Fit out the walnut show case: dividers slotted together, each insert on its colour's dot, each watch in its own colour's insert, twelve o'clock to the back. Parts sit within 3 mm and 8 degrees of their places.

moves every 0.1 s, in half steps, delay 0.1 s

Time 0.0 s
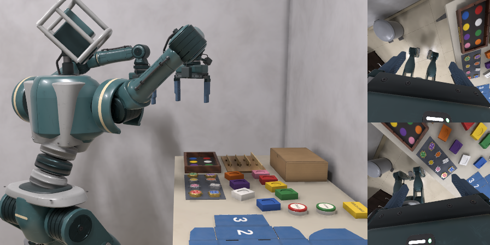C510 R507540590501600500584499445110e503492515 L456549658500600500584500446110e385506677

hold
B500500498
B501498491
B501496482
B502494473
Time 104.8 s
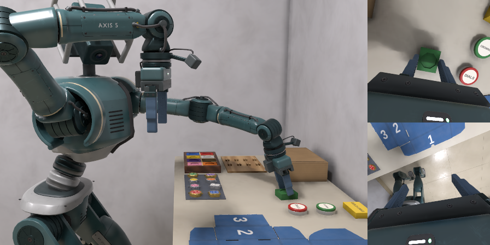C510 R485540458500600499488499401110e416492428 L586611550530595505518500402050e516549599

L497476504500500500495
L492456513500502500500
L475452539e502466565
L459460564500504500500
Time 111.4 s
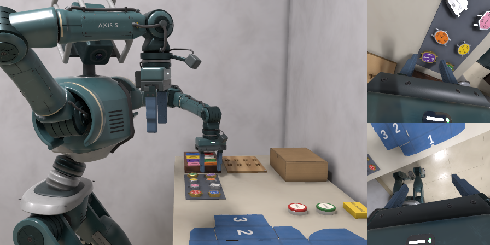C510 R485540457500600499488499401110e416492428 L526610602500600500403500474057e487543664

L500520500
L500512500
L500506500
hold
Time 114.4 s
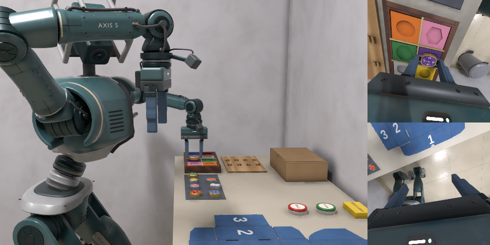C510 R485540458500600499488499401110e416492428 L511606641500600500400500498047e448540680

L500512500
hold
L500502500
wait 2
L500502500500500502510
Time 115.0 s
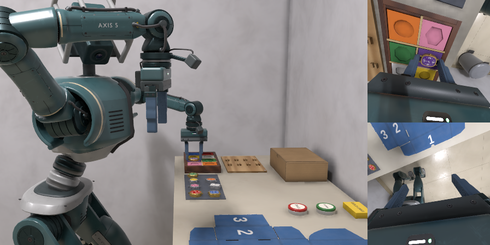C510 R485540457500600499488499401110e416492428 L511608641500600501400500498047e449540680

L500502500500500502507
L500502500500500500500
L500500500
L498488498
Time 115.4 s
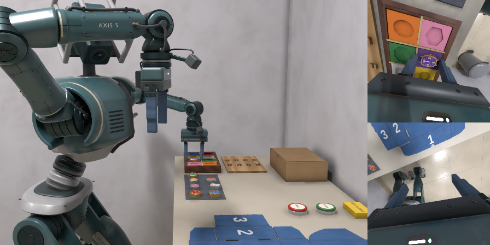C510 R485540458500600499488499401110e416492428 L511608641499600501400499498054e449540680

L499468496500498500500
L500464478500490500500
L498480447500476500500
L498494427500466500500
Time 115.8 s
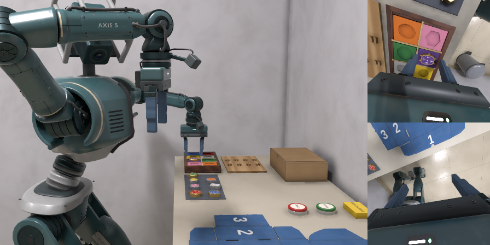C510 R485540458500600499488499401110e416492428 L511602635500600501401500489054e452540679

L495500420500464500500
L495500418500464500500
Re498500500 L495500418500462500500e566496480
L495502420498462500500
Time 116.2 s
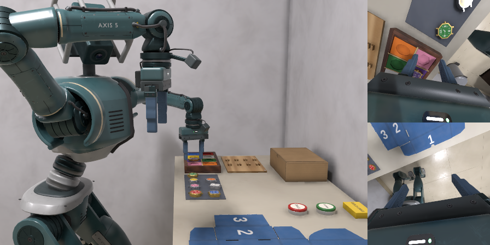C510 R485540458500600499488499401110e416492428 L510602617499600501407500462054e465540676

L496506424498464500500
L496516439500472500500
L498524461500480500500
L499522482498488500500
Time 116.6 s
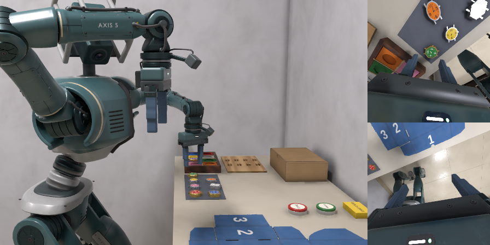C510 R485540457500600499488499401110e416492428 L509605605500600501417500445054e475541672

hold
hold
hold
hold
hold
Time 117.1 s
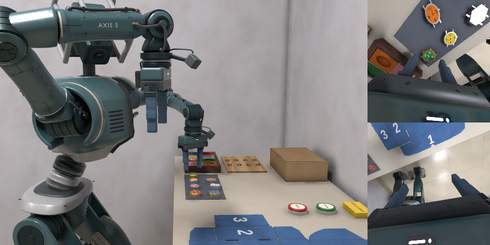C510 R485540457500600499488499401110e416492428 L509607604500600500419500442054e477542671

L502510498
L502520498
L500524500
L498524500
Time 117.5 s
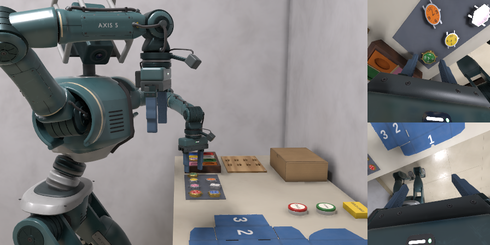C510 R485540457500600499488499401110e416492428 L510610604500600500419500442054e478543670

L500520500
L500514500
hold
hold
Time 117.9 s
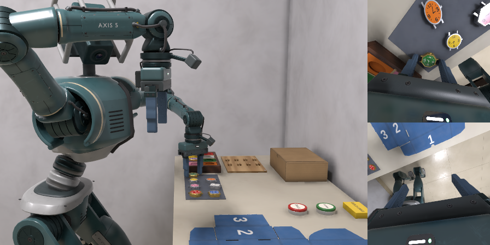C510 R485540458500600499488499401110e416492428 L509613604500600500419500442054e478544670

L500500500500500500486
hold
hold
hold
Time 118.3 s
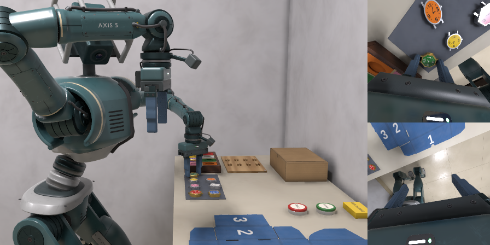C510 R485540458500600499488499401110e416492428 L509613604500600500419500442044e478544670

L502496500
L502478502500504500494
L503458507500508500500
L514450529500520500500
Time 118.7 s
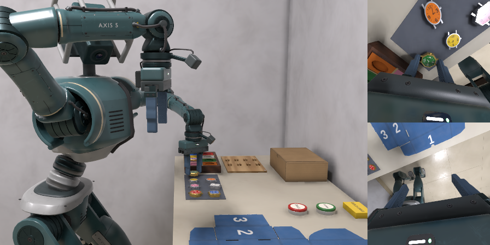C510 R485540457500600499488499401110e416492428 L510609604500600500417500444044e477542671

L526454555502530500500
L533472572502534500500
L539490581500534500500
L541498586500536500500
